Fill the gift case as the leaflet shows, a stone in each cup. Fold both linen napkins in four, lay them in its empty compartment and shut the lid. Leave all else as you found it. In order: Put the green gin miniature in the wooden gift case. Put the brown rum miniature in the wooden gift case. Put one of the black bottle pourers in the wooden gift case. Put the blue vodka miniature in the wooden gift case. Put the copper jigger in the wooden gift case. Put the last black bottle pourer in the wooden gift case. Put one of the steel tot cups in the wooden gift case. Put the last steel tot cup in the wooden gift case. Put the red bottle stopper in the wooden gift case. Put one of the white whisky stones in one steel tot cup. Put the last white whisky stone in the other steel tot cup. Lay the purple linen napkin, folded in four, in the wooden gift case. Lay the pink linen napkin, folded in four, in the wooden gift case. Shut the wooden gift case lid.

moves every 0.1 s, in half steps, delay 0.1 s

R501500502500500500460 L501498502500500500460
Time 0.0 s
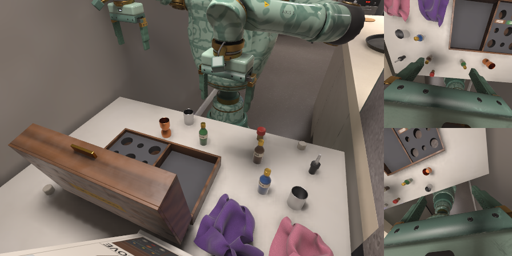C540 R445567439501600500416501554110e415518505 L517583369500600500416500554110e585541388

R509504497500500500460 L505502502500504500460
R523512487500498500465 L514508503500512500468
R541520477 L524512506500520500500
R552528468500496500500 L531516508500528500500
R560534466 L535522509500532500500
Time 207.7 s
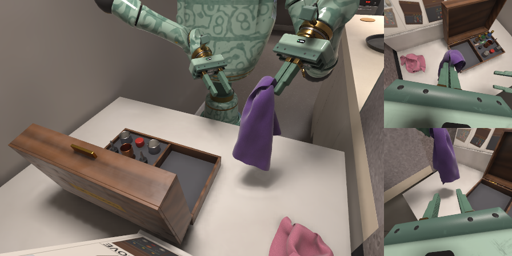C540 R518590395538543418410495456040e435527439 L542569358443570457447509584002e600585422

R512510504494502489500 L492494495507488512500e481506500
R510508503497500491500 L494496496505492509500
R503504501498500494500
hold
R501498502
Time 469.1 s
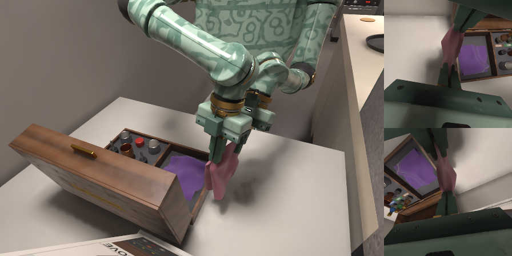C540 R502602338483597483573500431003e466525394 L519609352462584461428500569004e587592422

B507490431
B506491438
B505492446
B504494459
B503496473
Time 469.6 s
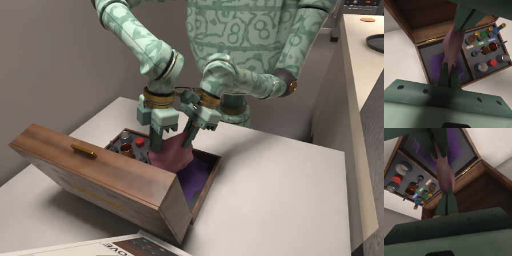C540 R467602350480597487555500416003e444525414 L486610359454584471446500584004e568592411

R502498499501500502500 B502498487
hold
hold
hold
hold
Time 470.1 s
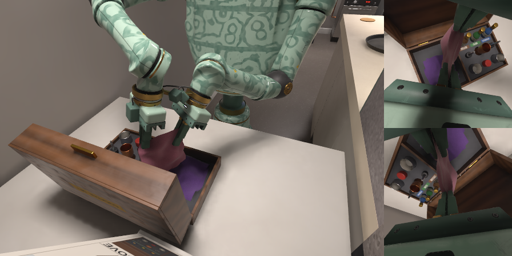C540 R462602352479597488552501415003e440525418 L481609361453584472449500586004e564592409

hold
hold
hold
hold
R500500500500506500500 L501498496497506499500
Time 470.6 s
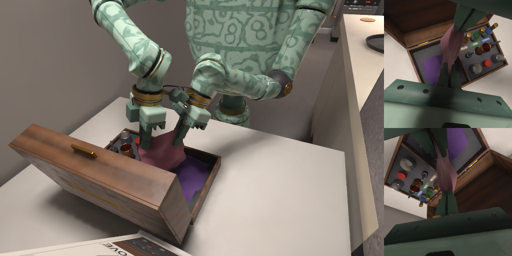C540 R462602352479597488552501415003e440525418 L481609361453584472449500586004e564592409

R499500498497512499500 L503500490496512499500
R501498496497516497500 L505500485495516498500
R500498494497520497500 L504500482492520496500
R500500494495522498500 L503500480492522496500
R500500494495522498500 L503500480492522496500
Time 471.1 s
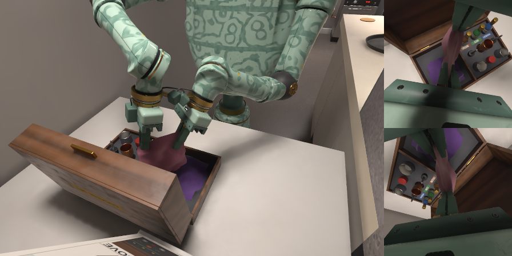C540 R462602351479597489540498408003e441526418 L482610357452584475461506592004e566591405

R500498494495524498500 L503498480492522496500
R500498494495524498500 L505500479490522497500
R500500494497522497500 L505500479491522499500
R500500494497522497500 L505500479492522496500
R500498494495522498500 L504500482492522496500
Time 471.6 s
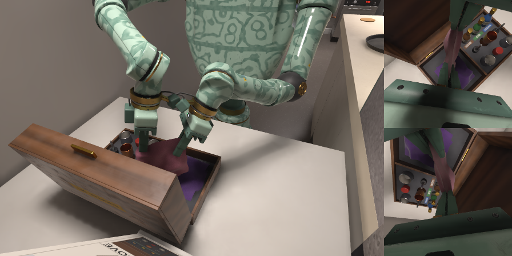C540 R461602349479597490519494402003e442527417 L483610351449583479481513597004e569588398

R500498494495522498500 L504500482492522496500
R500500494497522497500 L503500480492522496500
R500500494495522498500 L503500480490522497500
R501504496496522499500 L501504478491522499500
R500508500494522500500 L499510479489520500500
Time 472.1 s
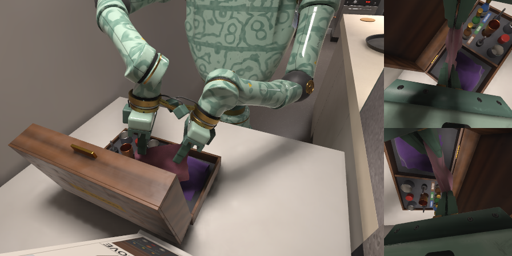C540 R461602347479597490497489401003e444529416 L484611345448584483503521598004e571585392

R500512500494522500500 L496510478487520500500
R500512500494522500500 L494510479487520500500
R500512500494522500500 L493510479489520500500
R500512500494522500500 L494512479489520500500
R500512500496520499500 L494510479487522500500
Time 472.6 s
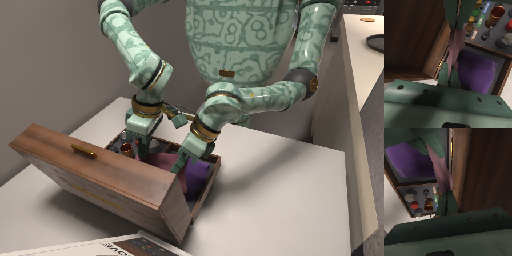C540 R461605347476597489477484404003e445532416 L482614339445582485522531593004e571581388

R503512501496520499500 L494510479487522500500
R503510501494520500500 L495510481490518502500
R500508500496516501500 L496508484492514501500
R500506500498512501500 L498506488494510500500
R501504502498508501500 L497502492496508499500
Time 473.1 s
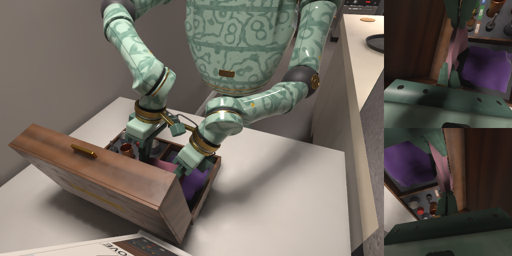C540 R461609346474596490461480410003e447534415 L481617334443581487537539584004e569578385

R501502502498504501500
L500500500498502501500
L501500502
hold
hold
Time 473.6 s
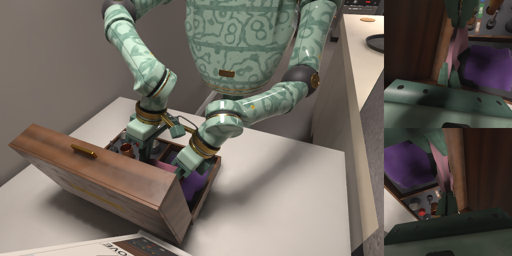C540 R461609346474596490458479411003e447535415 L481617333442580488539541582004e569577384

hold
hold
hold
hold
hold
R501502504 L501504504
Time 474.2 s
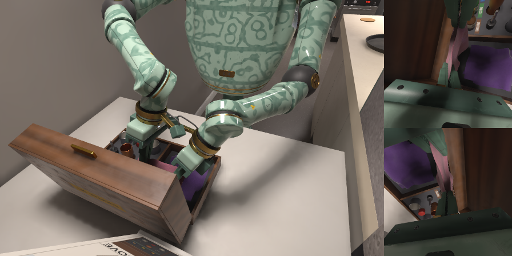C540 R461609346474596490459479411003e447535415 L481617333442581488539541582004e569577384

R505508507499502498500 L503510508
R506514511 L503514509
R507518512 L504516511
R508518516 L505518515
R508516516 L508518516
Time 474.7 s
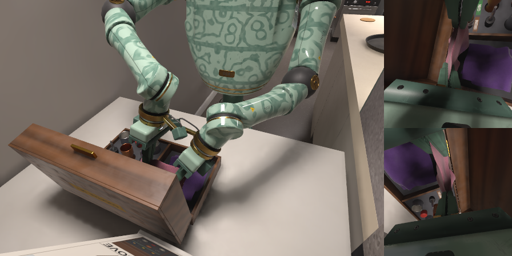C540 R463613349474596490458479412003e446536416 L481621335442581488539541582004e570579386

R509514518 L509514518
R509514520 L509512520
R510512522 L509512520
R509512520 L509512520
R509512520 L509512518
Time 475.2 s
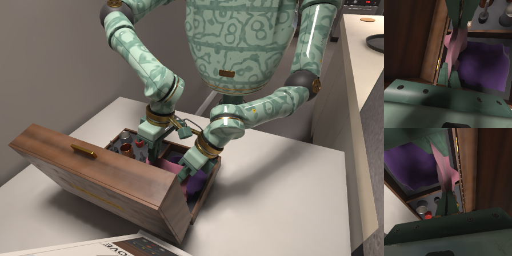C540 R465617354474596490458479412003e444538417 L484625340442581488539541582004e573583389

R509512520 L509512518
R509512520 L509512518
R509514520 L509512518
R509514520 L507512519
R509514520 L508512516
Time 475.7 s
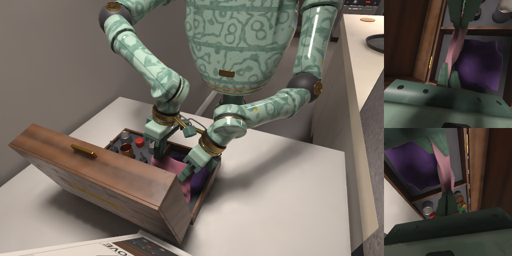C540 R468620359474596490458479412003e442540419 L486629345442581488539541582004e577586392

R509514518 L508512516
R509514518 L508512516
R508512516 L507510514
R507510514 L505510513
R506508511 L503506509
